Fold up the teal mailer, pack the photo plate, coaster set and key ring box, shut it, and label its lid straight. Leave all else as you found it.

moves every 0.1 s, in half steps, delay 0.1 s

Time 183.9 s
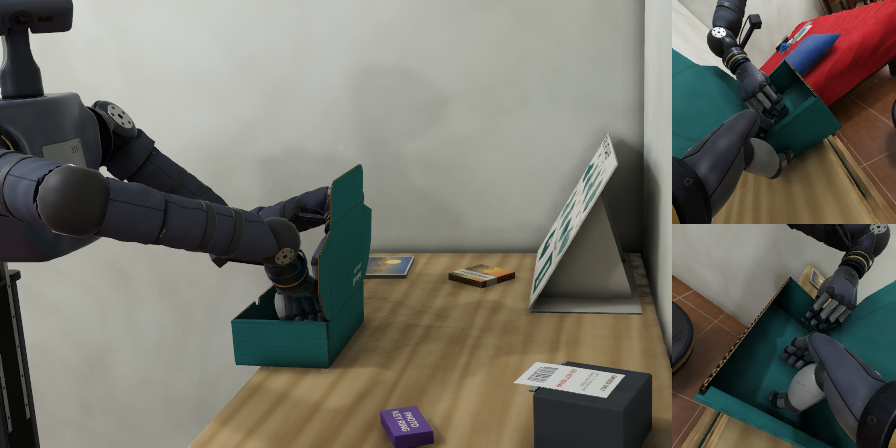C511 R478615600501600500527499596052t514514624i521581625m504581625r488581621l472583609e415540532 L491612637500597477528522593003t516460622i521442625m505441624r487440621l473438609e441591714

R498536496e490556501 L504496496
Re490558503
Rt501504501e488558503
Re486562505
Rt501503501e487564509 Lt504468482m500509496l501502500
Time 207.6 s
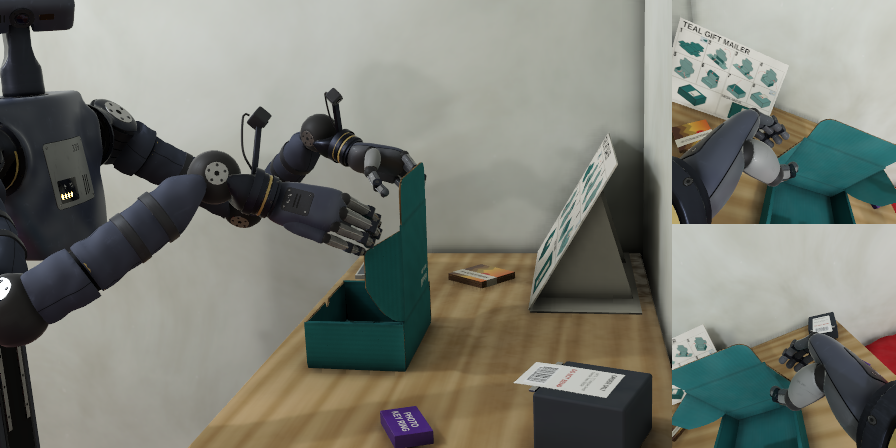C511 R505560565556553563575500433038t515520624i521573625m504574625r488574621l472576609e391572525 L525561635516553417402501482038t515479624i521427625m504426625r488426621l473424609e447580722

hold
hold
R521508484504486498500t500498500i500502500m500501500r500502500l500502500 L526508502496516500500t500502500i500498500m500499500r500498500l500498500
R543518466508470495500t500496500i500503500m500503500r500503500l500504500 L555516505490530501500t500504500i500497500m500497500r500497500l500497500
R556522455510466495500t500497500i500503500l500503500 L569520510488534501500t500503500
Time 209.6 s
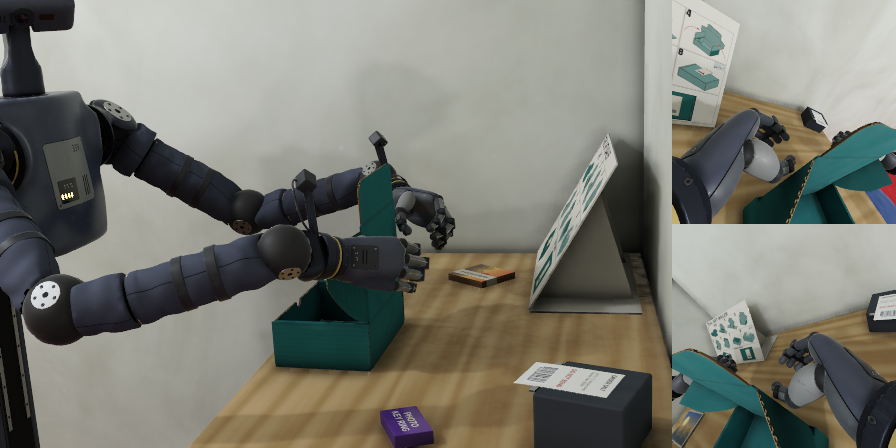C511 R517576575526538589596498473033t515525623i521572625m504575625r488574621l472576609e403577537 L530576621476537410404502527024t516467622i521430624m504426624r488425621l473424610e450581707

R507500515t501509499i500495500m500499500 L499500484m500503501l500503500
R507500509t501512498i500494499m500498499r500497500l500497500 L501500488t499506502i500499501m500499501r500505500l500505500
R507500507t501516496i500492499m500495499r500497500l500497500 L501498490t500502501i500502500m500502500r500503500l500502500
R507498507t499496502i500499501m500498501l500497500 L503498490t500498500m500501500r500505500l500505500
R509498507t499494503i500499501m500497501r500496500l500495500 L503500490t501491498i500506499m500504499
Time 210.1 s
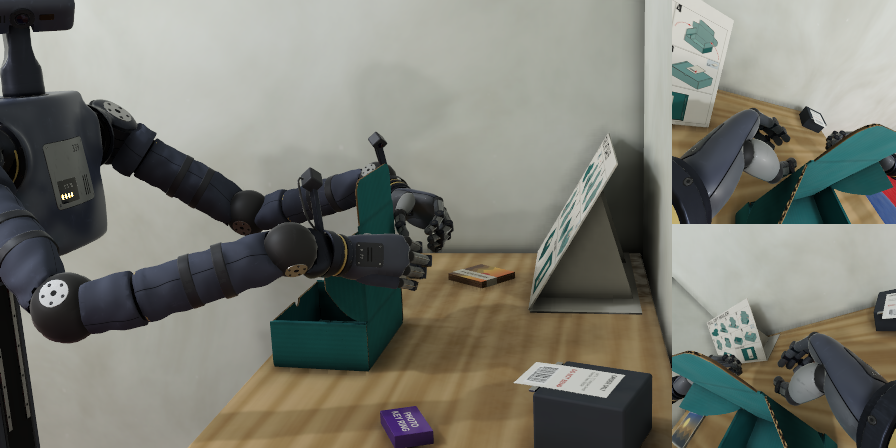C511 R519576578526538589596498473016t516537621i521565624m504571624r488569621l472571609e404577539 L530576617476537410404502527027t515473624i521432625m504429625r488432621l473429610e451581705

R509500507t499496503i500498501m500496501r500496500l500495500 L503500490t500498500i500503500m500503500
R507500505i500495500m500495500r500496500l501495500 L503500490t500499501i500504500m500504500r500504500l500504500
R504500504t500505500i500495500m500494500r500496500l501495500 L503500492t499500501i500503500m500507500r500505500l500505500
R504500504i500496500m500494500r500496500 L501500494t500498500i500504500m500504500r500505500l500505500
R506500503t500505500i500495500m500494500r500496500l500495500 L502500496t500496500i500504500m500504500r500505500l500506500
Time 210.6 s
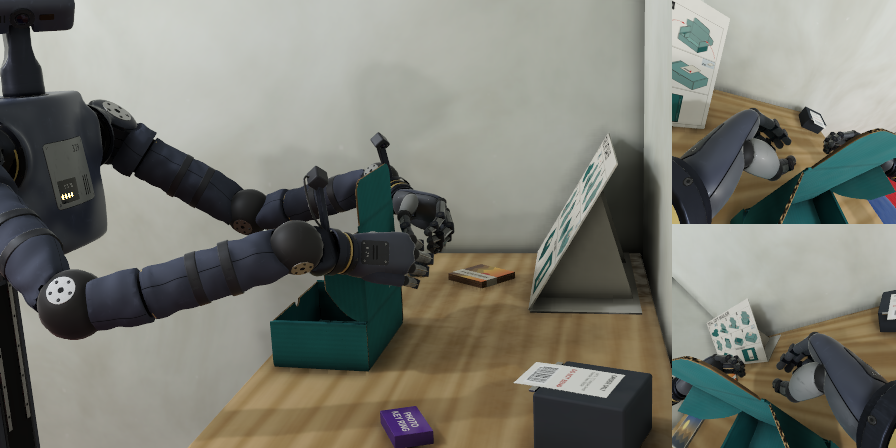C511 R521576580526538589596498473014t515533625i521561626m504564626r488563621l473563610e406576540 L531576614476537410404502527017t515469624i521438625m504437625r488439621l473436610e452580702

R506500503m500494500r500496500 L504500496i500504500m500504500r500504500
R504500504t500502499i500498499m500499499r500496500 Lt500497500i500504500m500504500
Rt501508497i500495498m500497498 L502498498t500496500m500504500
Rt500500499i500499500m500498500 Lt500497499m499500500
Rt500498501 Lt501490497i500505498m500502499
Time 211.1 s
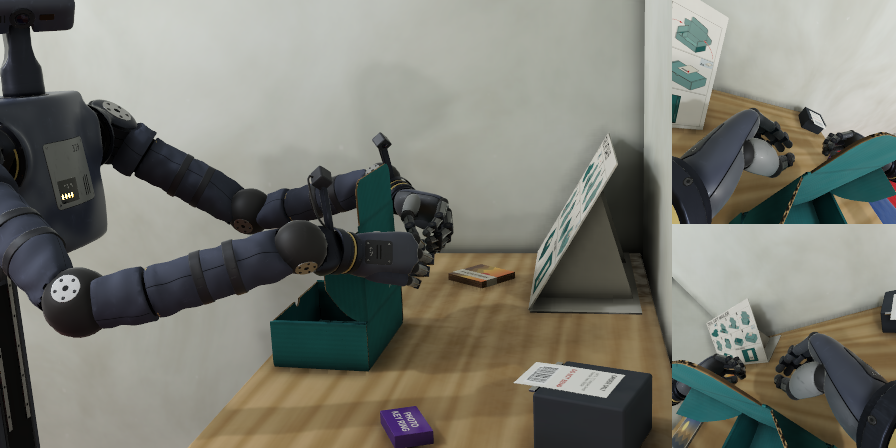C511 R522576580526538589596498473001t516541623i521555624m504558624r488557621l473559609e408576541 L532576613476537410404502527006t515464624i521444625m504442625r488443621l473441610e452579701

Lt500498500i500501500m500501500
Rt500496501i500504500m500502500r500503500l500503500 Lt500497500i500502500
R498500498i500503500 L498500502t500501500i500499500r500499500l500499500
R498500496t500496500i500504500m500503500r500504500l500504500 L499500506t499505500i500496500m500497500r500496500l500496500
R495498494t500496500i500504500m500504500r500503500l500503500 L499500506t499509501i500493500m500495500r500495500l500495500
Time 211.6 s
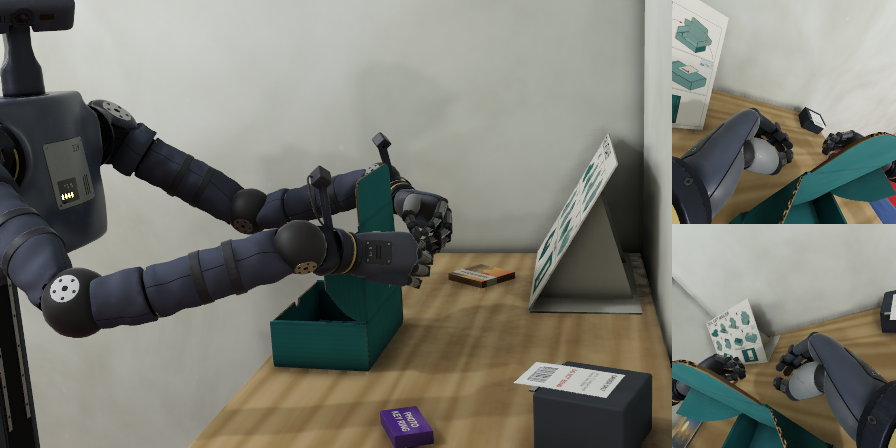C511 R522576580526538589596498473008t515535625i521559625m504559625r488559621l473562609e407576541 L532576614476537410404502527000t516459623i521446625m504443625r488443621l473441610e452579701

Rt500496500r500503500l500503500 L499500506i500494501r500496500
R496500496t500496500i500504500m500504500r500504500l500504500 L499500506t500507501i500493501m500495501r500495500l500495500
R496502496t500496500i500503500m500504500r500504500 L499500506t500505500m500496500r500496500l500496500
R495500494t500495500i500505500m500505500r500505500l500505500 L499500506t500506500i500495500m500495500r500495500l500494500
R493500493 L499500508t500503500m500497500r500497500l500497500
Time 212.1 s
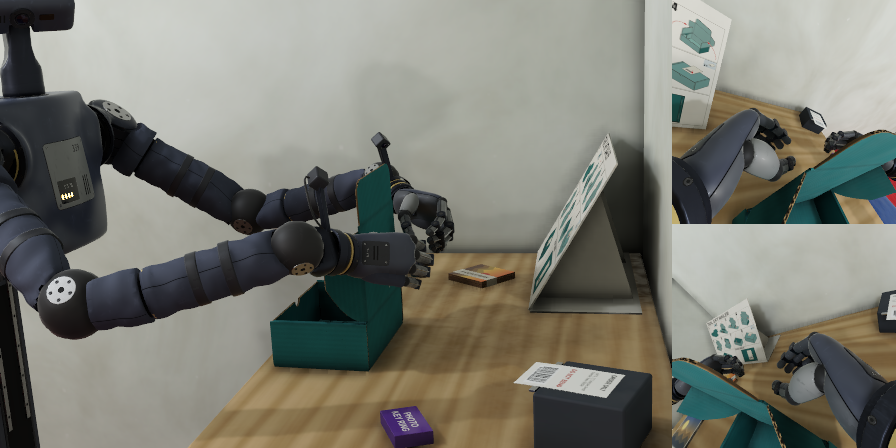C511 R521576579526538589596498473021t515529625i521564625m504565625r488565621l472567610e407576540 L531576615476537410404502527020t515471624i521436626m504435625r488435621l473433610e452580703

R493500491t500495500i500505500m500505500r500505500l500505500 L499500510t500505500i500495500m500495500r500495500l500495500
R491500491m500503500 L499500512m500497500
R491498491t500495500i500505500m500505500r500505500l500505500 L497500514t500506500i500495500m500495500r500495500l500495500e501496516
R491498489 L497498514t500504500m500497500e499498516
R491498489t500495500i500505500m500505500r500505500l500505500 L499498514t500505500i500495500m500495500r500495500l499495500
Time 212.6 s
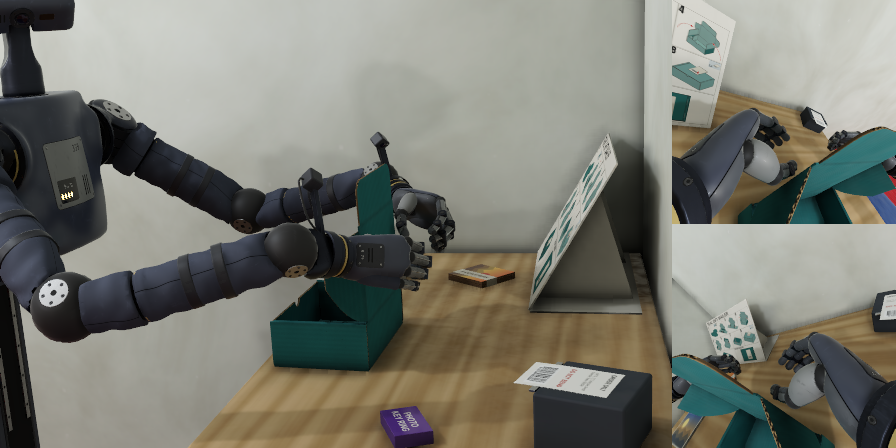C511 R519576576526538589596498472034t515522624i521571625m504572625r488572621l472574610e405576539 L531576619476537410404502527034t515478624i521429626m504429625r488428621l473426610e451580705

R493500489r500503500 L499500514500502500500
R495500484t500495500i500505500m500505500r500505500l500505500 L504500518t500506500i500495500m500495500r500495500l500495500
R496502480i500503500m500503500r500503500l500503500 L508500519t501503500r500497500
R496500478t500494500i500505500m500505500r500505500l500505500 L508498521t501506500i500495500m500495500r500495500l500495500
R496500476t500497500i500503500m500503500r500503500l500503500 L508498521t500503500i500497500m500497500r500497500
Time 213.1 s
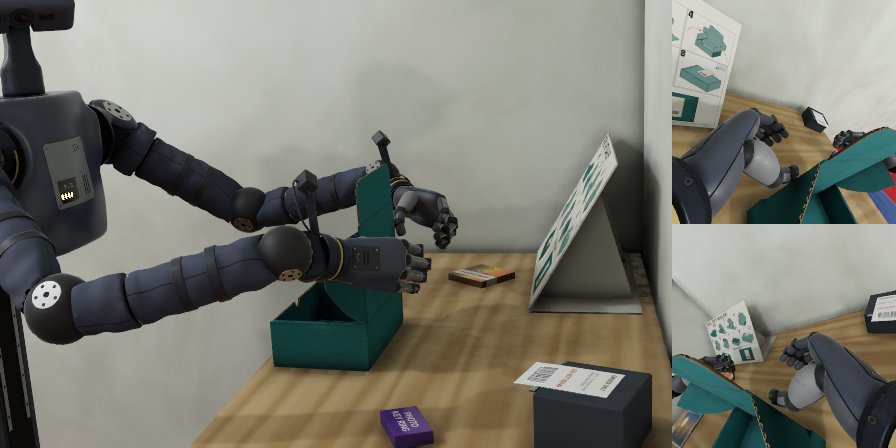C511 R517576572526538589596498473047t515516624i521578625m504578625r488578621l472581610e403576537 L532576623475537411404502528047t515484624i521422626m504422625r488422622l473419610e451579708

R494500474t500495500i500505500m500505500r500505500l500505500 L508500525t500506500i500495500m500495500r500495500l500495499
R491500471m500503500l500503500 L509500529t500503500i500497500m500497500l500497499
R482500457t500495500i500504500m500504500r500504500l500504500 L508500545t500504500i500496500m500496500r500495500l500497500
R477498448 L507500556m500497500r500497500
R483498465 L504500540t500502500l500499500
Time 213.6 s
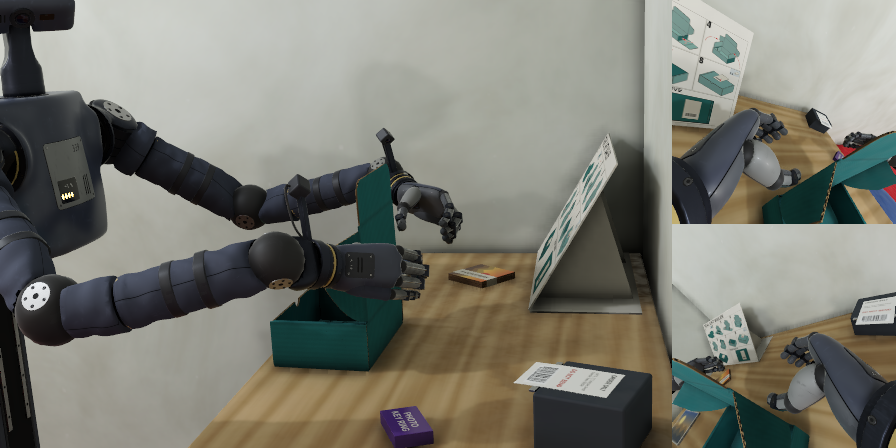C511 R514576563526538589596498472060t515509625i521584625m504584625r488585621l472588610e401576535 L535576633475537411404502527059t515490624i521416626m504416625r487415622l472413609e451579711

R493498489l500501499
hold
Rl500502499
R500500500l500502499
hold
R488496479488502505500t500498500i500503500m500502500r500503500l500504499 L495502512504500498500t500508500i500492500m500492500r500492500l500494498
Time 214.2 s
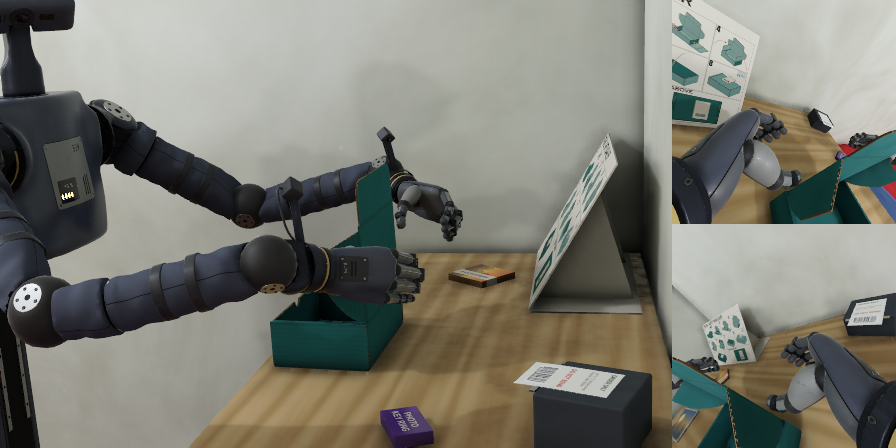C511 R513576560526538589596498472062t515508625i521585625m504585625r488585621l473586610e399576533 L535576636475537411404502528061t515491624i521415626m504415625r487414622l472413609e451578713

R467492443469502511500 L487504535514500495500t500509500i500490500m500491500r500491500l500492498
R450488418455504516500t500497500i500504500m500504500r500504500l499505498 L479506554519500492500t500506500i500494500m500494500r500494500l500495499
R444490413450504519500e460440441 L473506559519502490500t500511500i500490500m500490500r500490500l500492497
R457496428449496511500t500497500i500502500m500503500r500502500l500503499 L475508559519502490500t500516497i500484496m500483498r500486498l500491495
R480506456448482503500 L479510558519502490500t500520493i500479491m500479493r500477492l499481487
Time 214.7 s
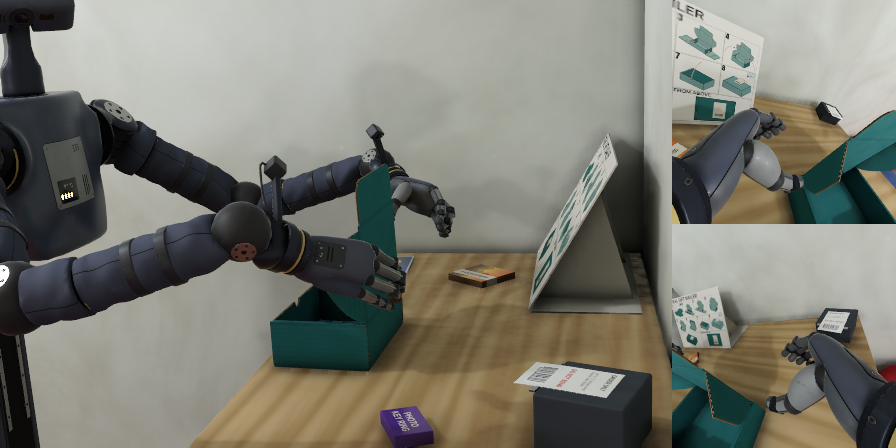C511 R504576544523564573595500470068t515505625i521589625m504589625r488590621l473588609e392566522 L531578646477549416404504528083t515502625i521404626m504405626r487404622l472404607e447579723

R496516478448474499500i500501500r500501500 L479510558519502490500t501519490i500484490m500481490r500484493l500483489
R501518484447472495500i500501500r500501500 L479510558519502490500t500513493i500487492m500488493r500489494
R499518484447470495500t500499500i500502500m500502500r500502500l500502499 L477508556519502490500t498506496i500494496r500494496
R496518482447470495500 L475508557519502490500t500502498l499496496e477484550
R496520482447472495500t501498500 L482506544513502493500t500501499i500500499r500498499
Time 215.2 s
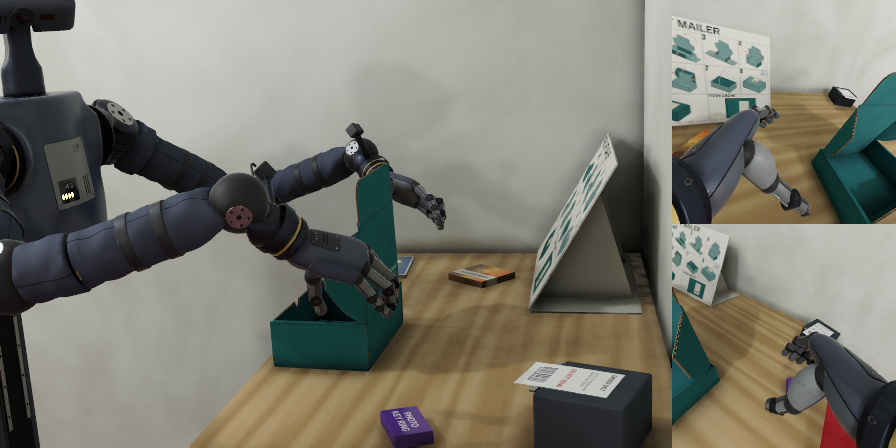C511 R500580534512592537599489495073t514503625i521591625m504591625r488591621l473592608e394560520 L525581662482566427405508530096t515527615i521379615m504379616r487380613l472385594e441577736

R494520482447472495500i500501500r500501500 L492502521
R497516488461478496500t500499500l499503499 L498500502502500500500
R499508494482490498500
L500500498
hold
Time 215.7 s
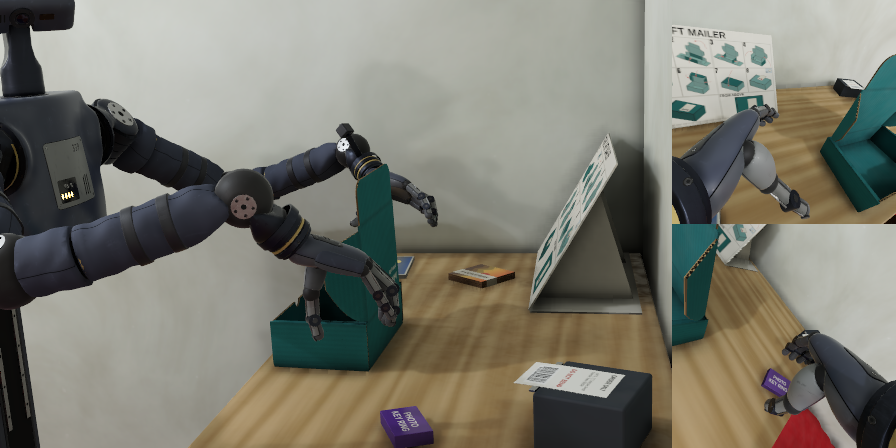C511 R500585529512599503597488520076t515501625i521592625m504592625r488593622l473593608e394558520 L523582668484571431405509531096t515528614i521379614m504379616r487378612l472382591e439575742

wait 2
L500500500
L497502506502500500500
L490508523508500499500e489506509
L480516546514498497500e476512518
L470522567522496494500e462514528
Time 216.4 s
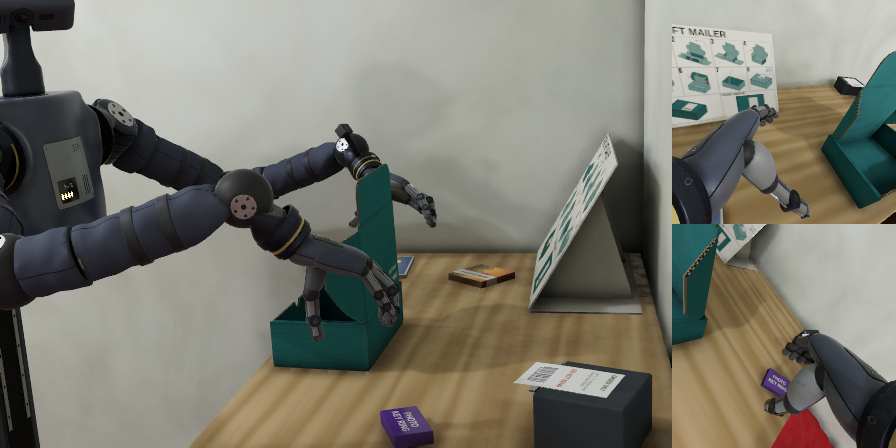C511 R500585529512599503597488520076t515501625i521592625m504592625r488593622l472594608e394558520 L522583670484573433405508531096t515528614i521379614m504379616r487378612l472382591e438576742

L462524588530496493500e453514534
L455524605537494493500e445512539
L453520617543490492500e440508544
L449512623547490492500e440500544
L449502621550490493500e444494541
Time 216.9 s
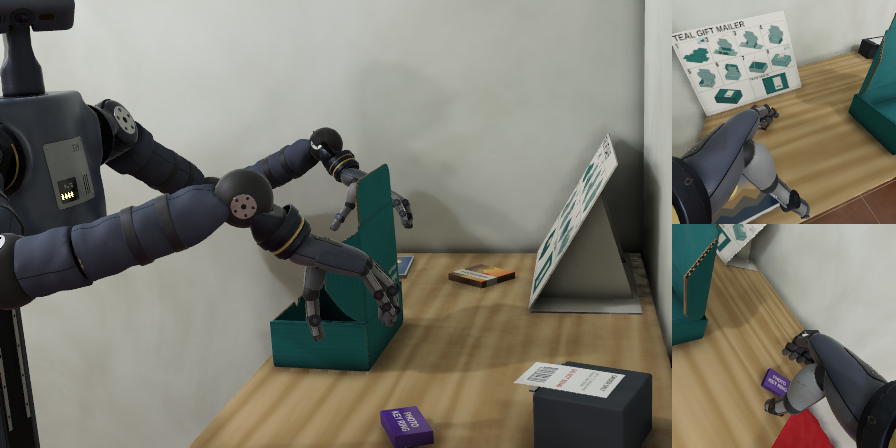C511 R500585529512599503597488520076t515501625i521592625m504592625r488593622l472594608e394558520 L512590696493590457404506527096t515528614i521379614m504379616r487378612l472382591e424579752

L450492611548488494500e449490537
L456486594542488496500e457488530
L464484572534490497500e468486523
L476486548524494498500e481488516
L488492523512498499500
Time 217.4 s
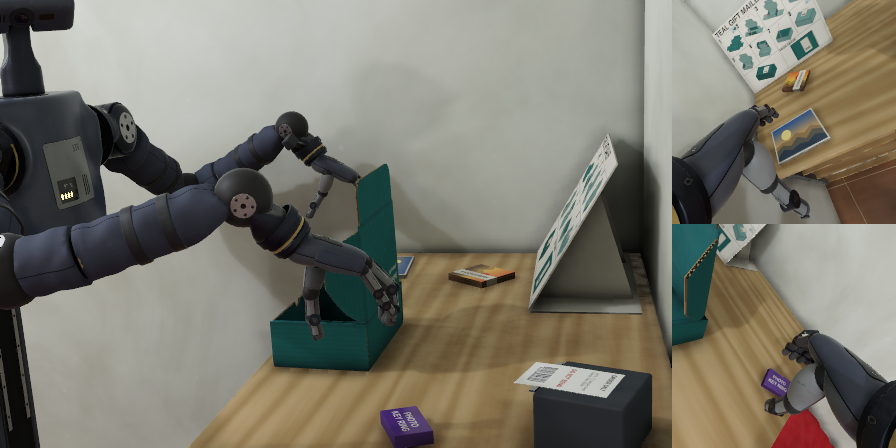C511 R499585529512599503597488520076t515501625i521592625m504592625r488593622l472594608e394558520 L500588725502600494402503518096t515528614i521379614m504379616r487378612l472382591e410577761

hold
hold
L500500500
Le508520481
Le516544460
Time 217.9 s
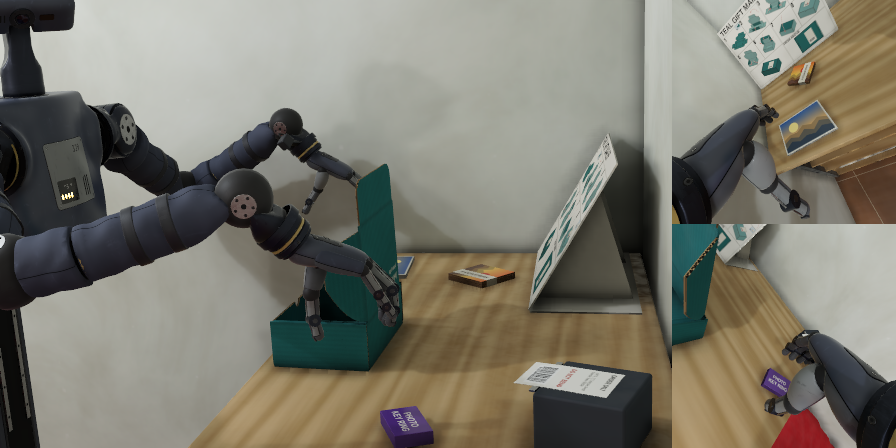C511 R500585529512599503597488520076t515501625i521592625m504592625r488593622l472594608e394558520 L498587728502600499402502517096t515528614i521379614m504379616r487378612l472382591e409577762

Le521552448
Le523550446
Le525546441
Le525538443
Le517522462
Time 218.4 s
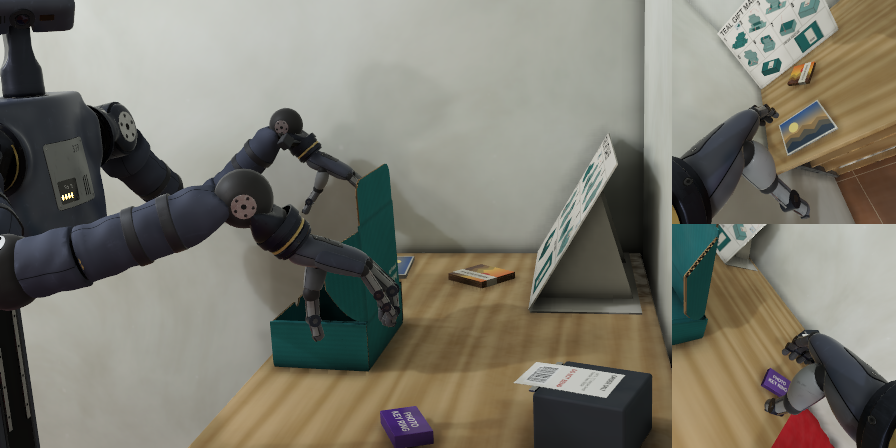C511 R500585529512599503597488520076t515501625i521592625m504592625r488593622l472594608e394558520 L498587728502600499402502517096t515528614i521379614m504379616r487378612l472382591e414590749

hold
hold
hold
B509500497
B523500494
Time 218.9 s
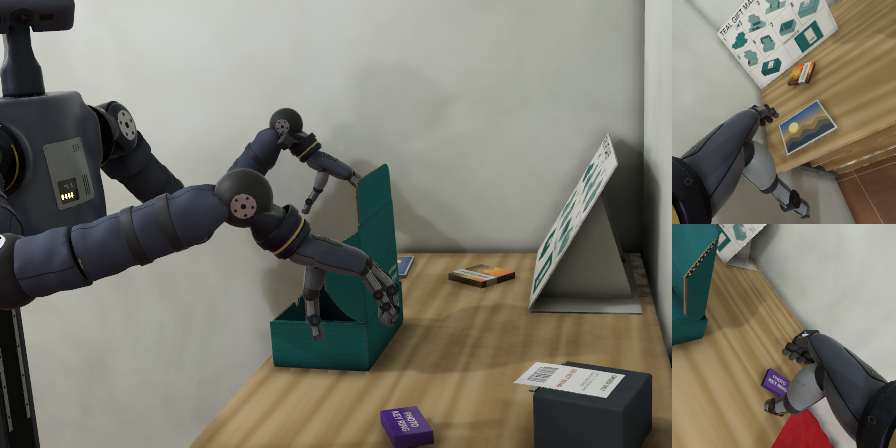C511 R500585529512599503597488520076t515501625i521592625m504592625r488593622l472594608e394558520 L498587728502600499402502517096t515528614i521379614m504379616r487378612l472382591e416592744

B537500492
B542500493
B538500493
B525500496
hold
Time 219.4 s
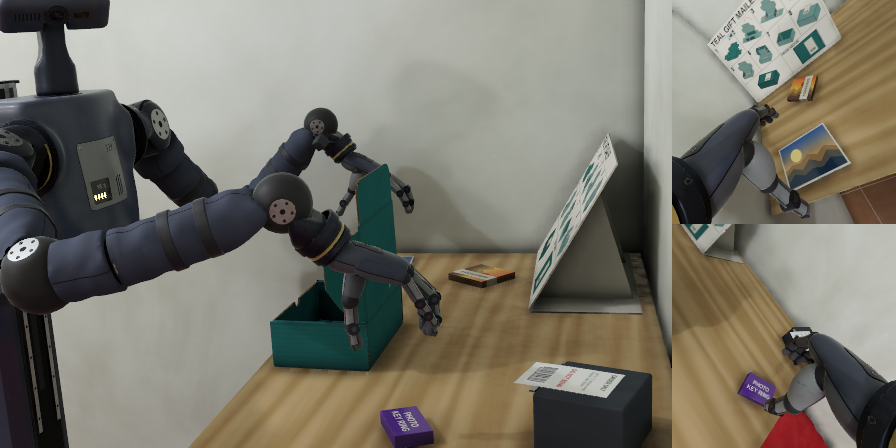C511 R514586519512599502598488517076t515501625i521592625m504592625r488593622l472594608e406558514 L519588718501600499402501521096t515528614i521379614m504379616r487378612l472382591e436592737

hold
hold
hold
hold
hold
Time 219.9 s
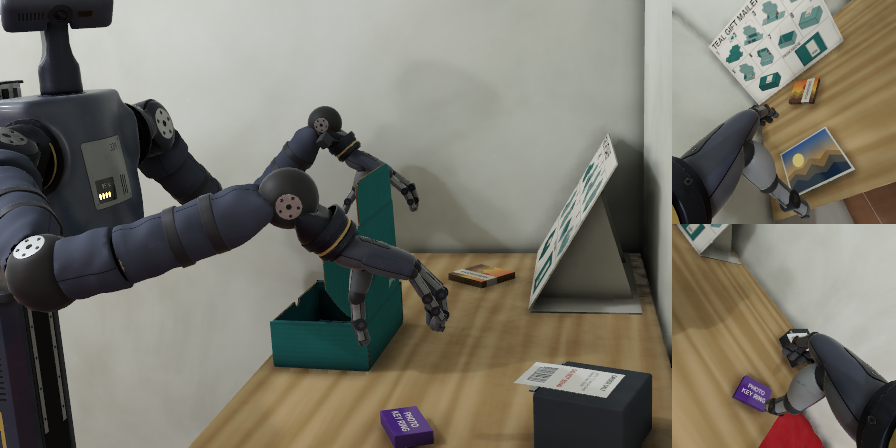C511 R514584519512599502598487517076t515501625i521592625m504592625r488593622l472594608e409558513 L519587718502600499402502521096t515528614i521379614m504379616r487378612l472382591e438592737

hold
hold
hold
hold
L504526502t500499501m500501500r500501501l500501501
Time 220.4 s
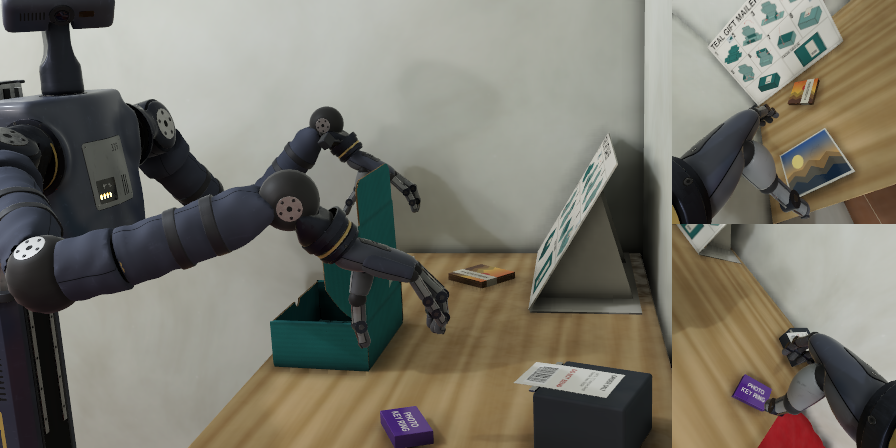C511 R514585519512599502598488517076t515501625i521592625m504592625r488593622l472594608e408558513 L520587717502600499402502521096t515528614i521379614m504379616r487378612l472382591e439592737

L507552505t500495503i500502501m500502501r500502501l500502502
L505560506t500498501i499500500m500501500r500502501
L502556502t500493503i500503502m500502501r500502502l500502502
L500556500t500501499i500499499m500499500
L498552500t500495502i500502501m500501501r500501501
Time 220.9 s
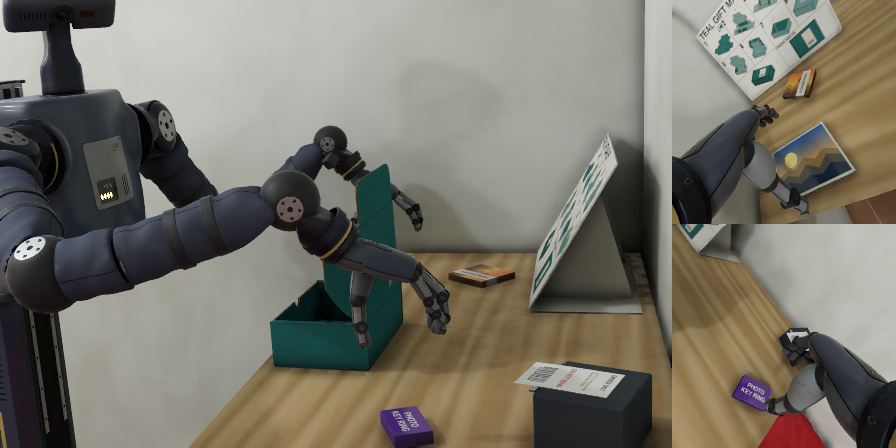C511 R514585519512599502598488517076t515501625i521592625m504592625r488593622l472594608e408558513 L521599718502600499402502521096t515524616i521380615m504380616r487380614l472384593e433597735

L498532500t500502499i500501501m500501501
L500510500t500497501
Lt500503499
Lt500497502m500501501
L500502500t500502500i500499500m500499500r500501500l500501501
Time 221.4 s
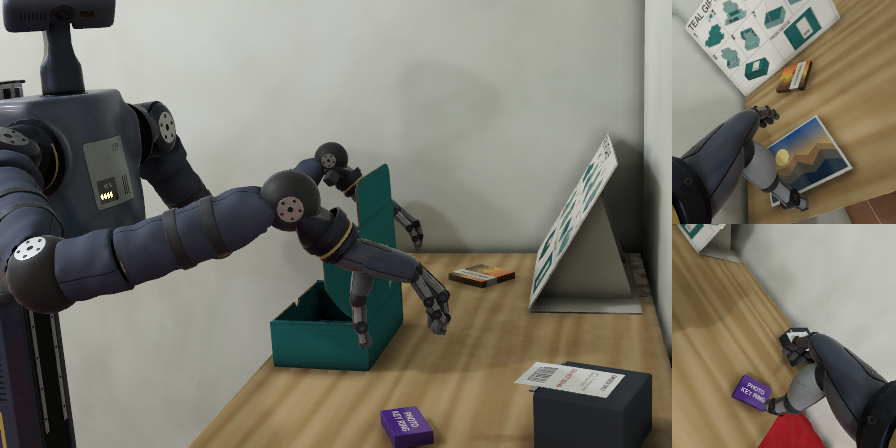C511 R515585518512599502598488517076t515501625i521592625m504592625r488593622l472594608e408558513 L521606718502600499402502521096t515522617i521382616m504381618r487381615l472385594e429599733

L500522500t500498501i500501501m500501500
L500542500502500502500t500502499m500501501
L498540498
L500530500
L500526500
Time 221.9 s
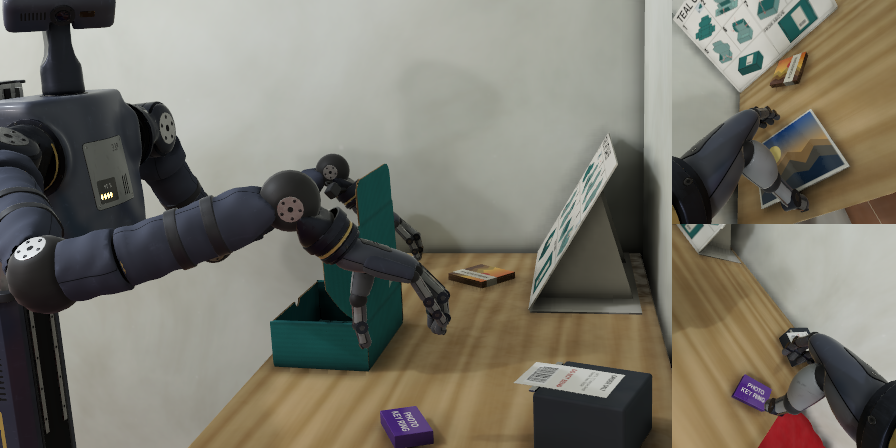C511 R515585518512599502598488517076t515501625i521592625m504592625r488593622l472594608e408558513 L521614718501600500402501521096t515523617i521383617m504382619r487382615l472386595e427601732

L498522500
L498514500
hold
hold
Lt500498502i500504503m500505503r500503502l500504503
Lt500489506i500512507m500513506r500511507l500511508
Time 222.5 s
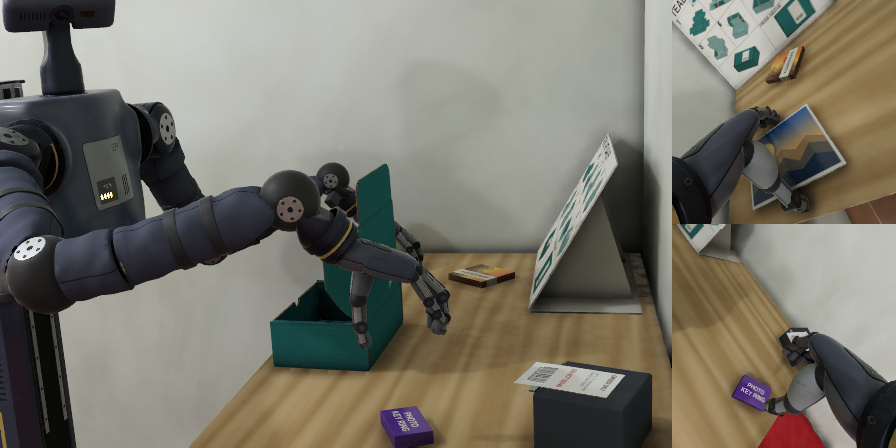C511 R514585518512599502598488517076t515501625i521592625m504592625r488593622l472594608e408558513 L521618718501600500402501521096t515523617i521383617m504383619r487382615l472386595e425602732

Li500512507
Lt501491504i500514505m500514504r500512504l500510506
Lt501488503i500512502m500513502r500512501l501508504
Lt501498501i500499500m500512502r500512500
Lt500498501r500499500l500502501
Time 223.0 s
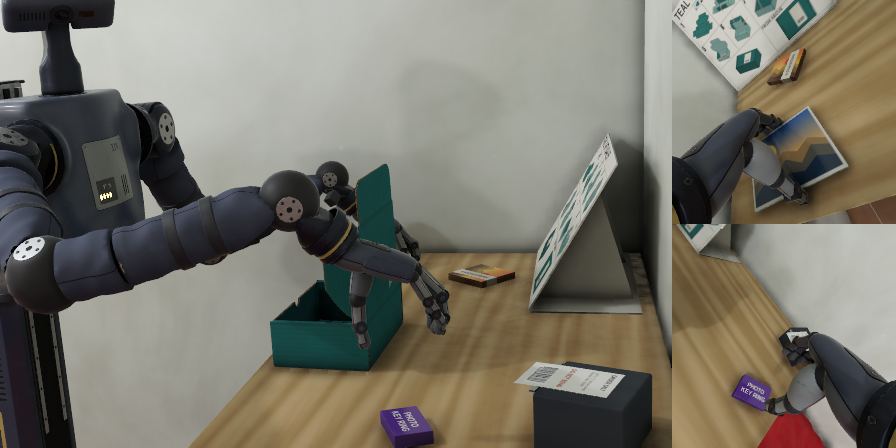C511 R514585518512599502598488517076t515501625i521592625m504592625r488593622l472594608e408558513 L521617718503600500402503521096t515516621i521396625m504393624r487397621l472400604e425602732

Lt499499500
hold
hold
Ll500491495
hold
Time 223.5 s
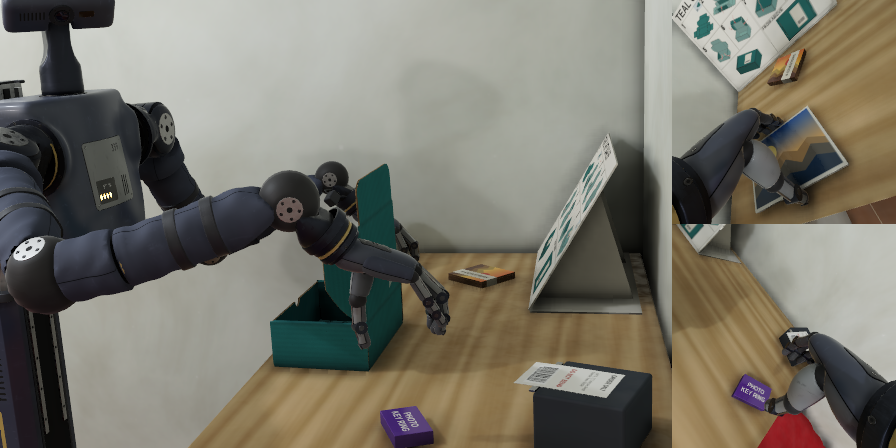C511 R514585518512599502598488517076t515501625i521592625m504592625r488593622l472594608e408558513 L521616718503600500402503521096t515517621i521394624m503395624r487396621l472402605e425602732

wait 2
Lt500489503i500506502m501505501r500502501
Lt500478505i500511504m501509502r500504501
L498508500t500470505i500516504m500512502r500505501l500501500
L498502500498502498500t500474504i500515503
L498496502497502492500t501474504i499515504m500512501
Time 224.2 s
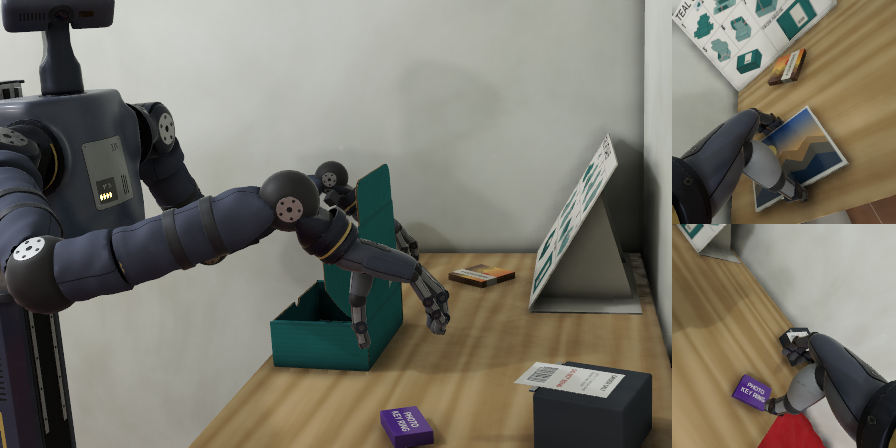C511 R514585518512599502598488517076t515501625i521592625m504592625r488593622l472594608e408558513 L521616718503600500402503521096t515513622i521396625m504396625r487397622l472394601e425602732

L496486502497500488500t500473504i499515504r500505501
L496476500497500488500
L500460500497500492500
L500448500
L500438500e529486509
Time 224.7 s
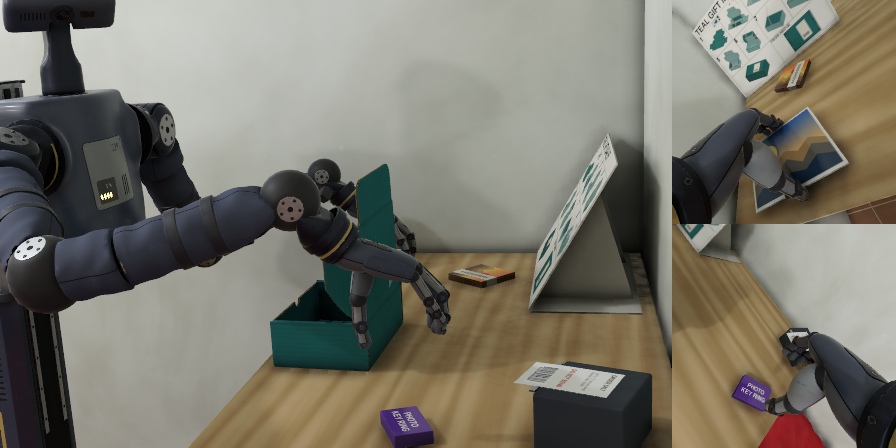C511 R514585519512599502598488517076t515501625i521592625m504592625r488593622l472594608e408558513 L521611718511599497403512521096t516514622i520397625m503397625r487398622l472394600e422602732

L500432500e535482509
L500424500
L500426500
L500454500t498472503i500515503r501504501
L500484500
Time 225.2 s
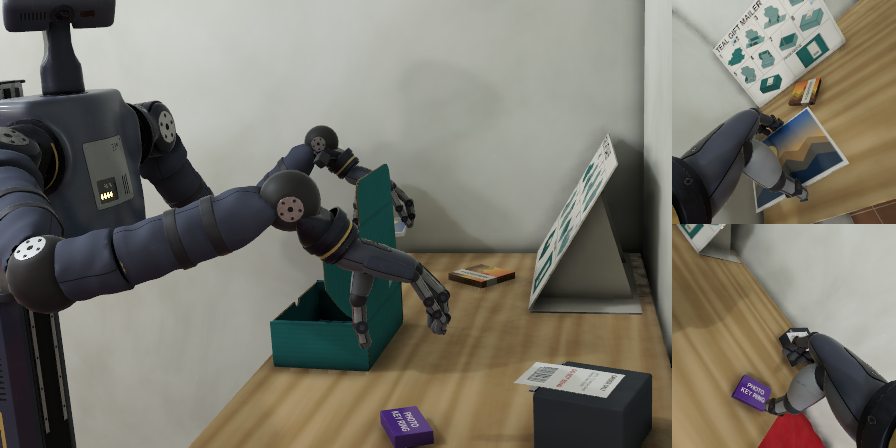C511 R515585518512599502598488517076t515501625i521592625m504592625r488593622l472594608e408558513 L521593718512599497403512521096t516513622i520397625m503397625r487398622l472394600e431597735

hold
hold
L480500458502504502500
L460500417502510504500
L451498402502512504500
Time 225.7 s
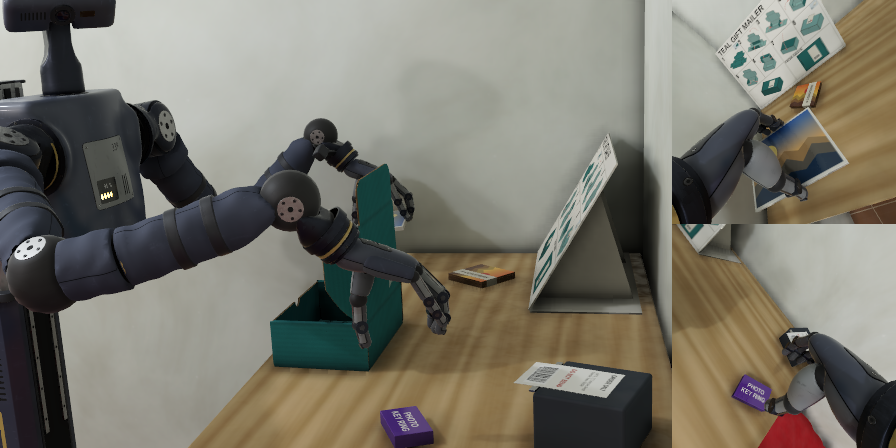C511 R515585519512599502598488517076t515501625i521592625m504592625r488593622l472594608e408558513 L519591715511599498403511522096t516513622i521397625m503397625r488397622l472394600e432597735

L451498402501512506500
L453500404501510506500t497474503
L453500406500510504500e515514466
L453500404501512506500e519514462
L453498404501512506500e525508466
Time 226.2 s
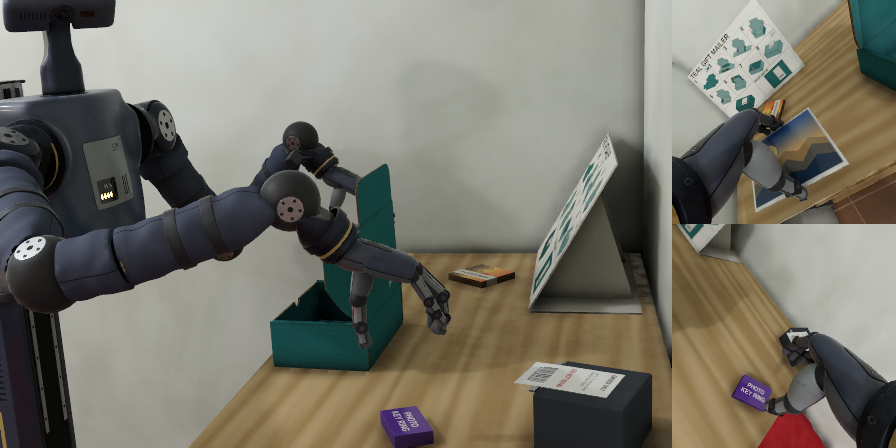C511 R515585519512599502598488517076t515501625i521592625m504592625r488593622l472594608e408558513 L506591688507600499406507532096t515513622i521397625m504397625r488397622l472394600e434600729

L453498404500512504500e531492487
L453500404500512504500e540478502
L457500406501508506500e544486478
L463500403
L469502400500500502500
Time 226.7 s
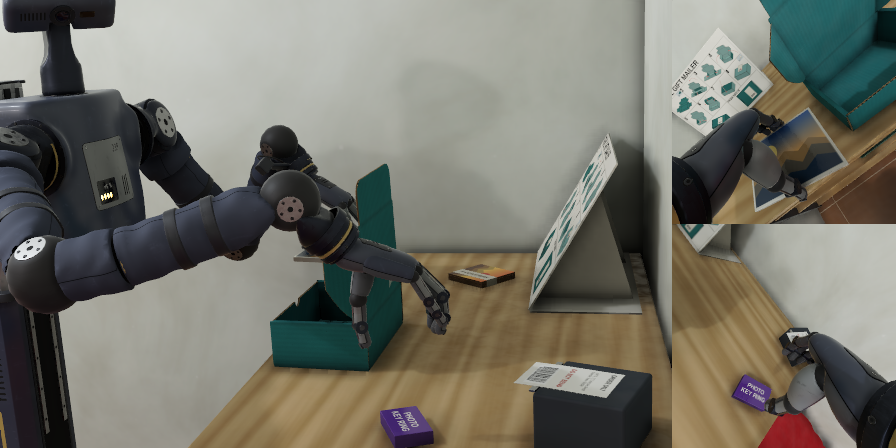C511 R515585519512599502598488517076t515501625i521592625m504592625r488593622l472594608e408558513 L494591662502600500409502542096t515513622i521397625m504397625r488397622l472394600e443598723

L471502400500498500500
L473502400498496500500
L473502402498494500500
L473502402500494500500e526494415
L477502402500496500500e544472436
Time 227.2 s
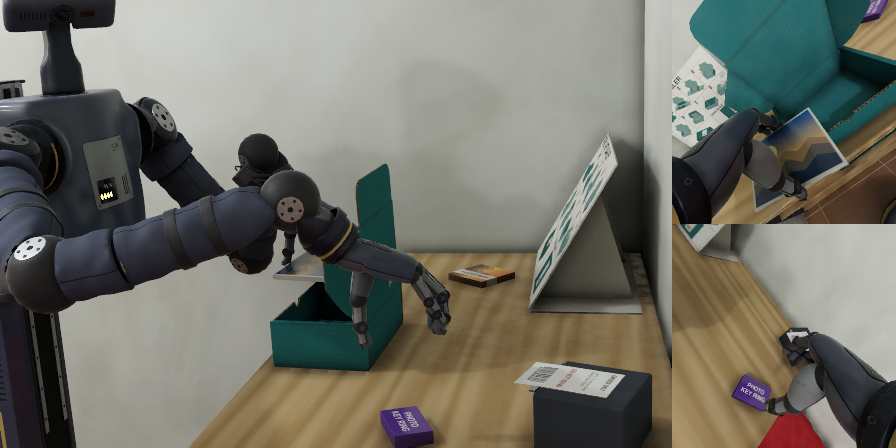C511 R515585518512599502598488517076t515501625i521592625m504592625r488593622l472594608e408558513 L486592635501600499408501539096t515513622i521397625m504397625r488397622l472394600e451601700

L496502410500494500500e547464447
L515504422498492500500e542462456
L524506432498492500500e543458464
L529508439498492500500e542454472
L540512454e539454490
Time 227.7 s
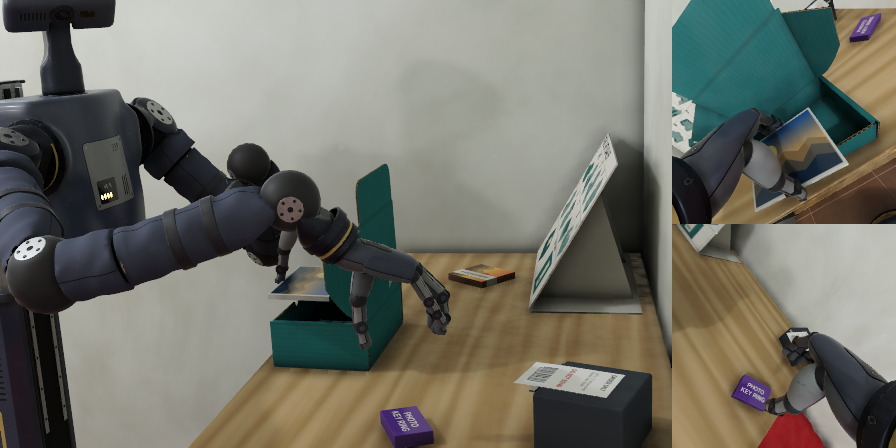C511 R515585518512599502598488517076t515501625i521592625m504592625r488593622l472594608e408558513 L486593611501600500406501533096t515513622i521397625m504397625r488397622l472394600e463592685

L547520470e535460507
L537538487t499475503i500515503r500505501e515484515
L518554496e493508517
L506564499e482522518
L502564500e481522516
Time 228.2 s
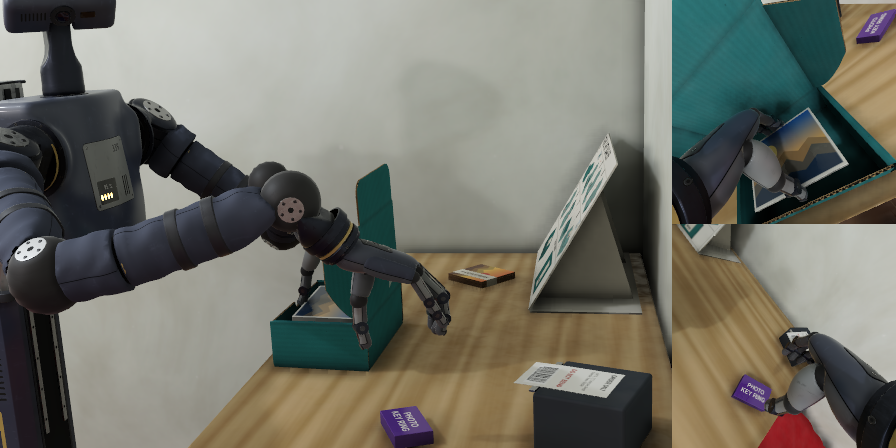C511 R515585518512599502598488517076t515501625i521592625m504592625r488593622l472594608e408558513 L495601603501600500405501531096t515513622i521397625m504397625r487397622l472394600e469585686

L500552502500500500500
L500534502
L500526502
L500522502t499482504i500511503m500508501r500504501
L500512500t500494501i500503501m500503500r500501500
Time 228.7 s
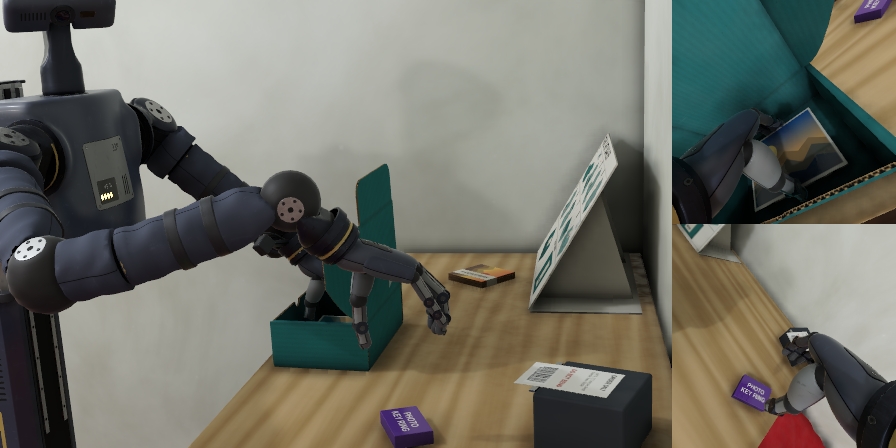C511 R515585518512599502598488517076t515501625i521592625m504592625r488593622l472594608e408558513 L495614604501600500405501531096t515513622i521397625m504397625r487397622l472394600e465590689

Lt500501500i500499500m500499500r500499500l500499500
Lt500501500i500498499m500497500r500497500l500498498
L498502500t500501500i500497499m500496500r500496500l500497498
Lt500501499i500495498m500495499r500495499l500495497
Lt500502498i500490495m500494497r500495498
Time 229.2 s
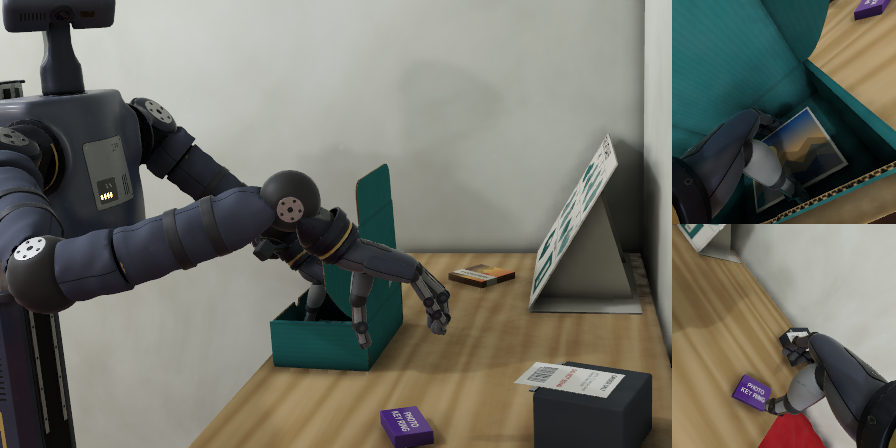C511 R514585518512599502598488517076t515501625i521592625m504592625r488593622l472594608e408558513 L495615604502600499405502531096t515517621i521395624m503395625r487395622l472392599e464590689

Lt500500499i500494496m500494497l500499500
Lt500499500i500497498m501498499l500503502
Li501500500
Lt500500499l500502501
Li500498499
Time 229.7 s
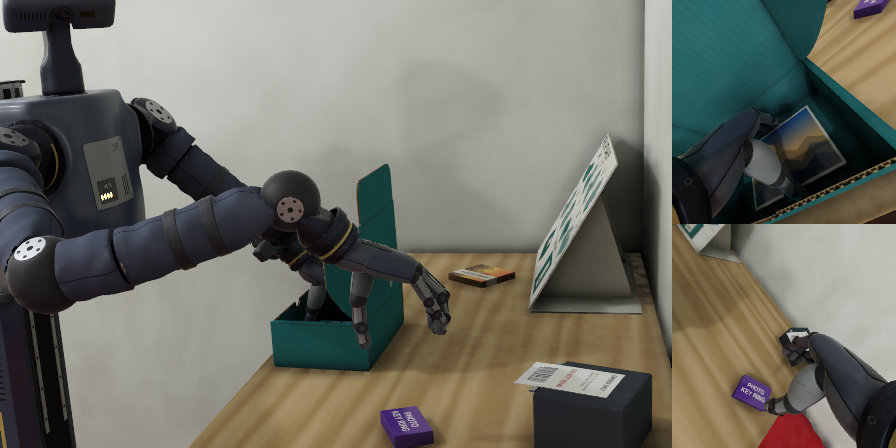C511 R514585518512599502598488517076t515501625i521592625m504592625r488593622l472594608e408558513 L495616604501600500405501531096t515516621i521392623m504390623r487390620l473393600e464590689

Lt500499500i500496497l499498499
Li500495497l499498499
Lt500500501i500497497l499498498
Li500498498l499498499
Li500500499l500499499
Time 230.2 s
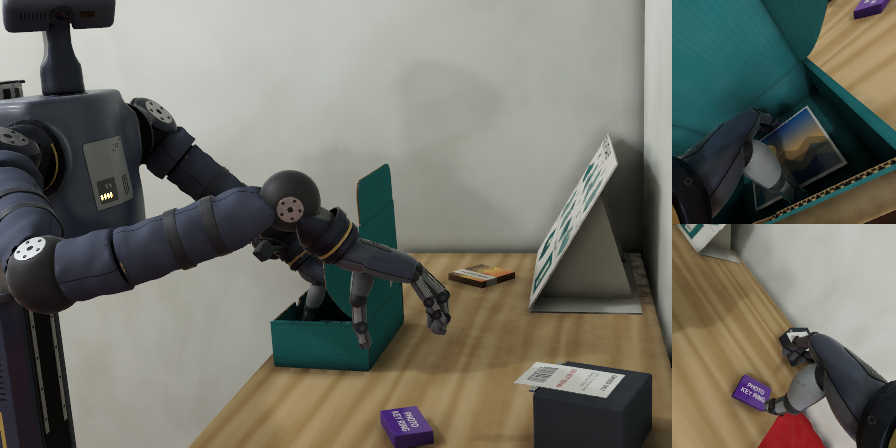C511 R514585518512599502598488517076t515501625i521592625m504592625r488593622l472594608e408558513 L495616604501600500405501531096t515516621i521390623m504390623r487390620l472393601e464590689

L500498500t500500499i500499500r500499499l500497498
L500486500l499497498
L500472500t500501499i500499500m500498499r500499499
L500456500l500499499
L498442500
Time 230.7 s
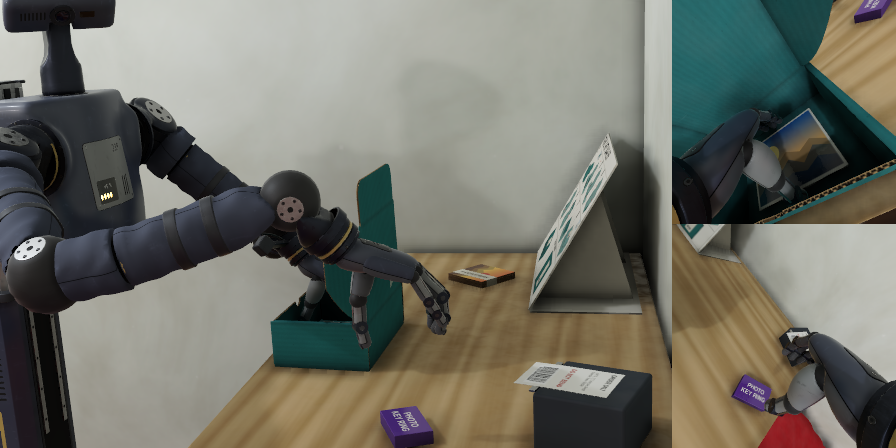C511 R514585518512599502598488517076t515501625i521592625m504592625r488593622l472594608e408558513 L495613604501600499405501531096t515516620i521389622m504389623r487389619l472391599e465589689

L498430502m499499500l500499499
L493428507i500501500l499497498e523470484
L470438525500500496500m500501500
L446452549499504494500i500501501r500501501l499499499
L444462565499504494500t500496501i500503501m500502500
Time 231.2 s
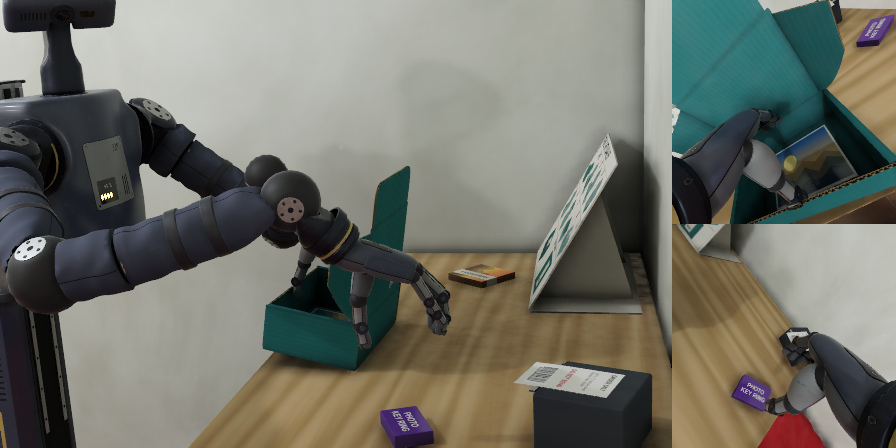C511 R515585518512599502598488517076t515501625i521592625m504592625r488593622l472594608e408558513 L492595606503600499405503531096t515516620i521390622m504388623r487389619l472391599e470584686

L455470574497502494500t500492503i500506502m500503501
L484482588t500501500i500500499m500500501l499497498
L513492601500496498500i500497499e489492599
L532496610500490498500m500499500e484486612
L540496609500488500500e476482611
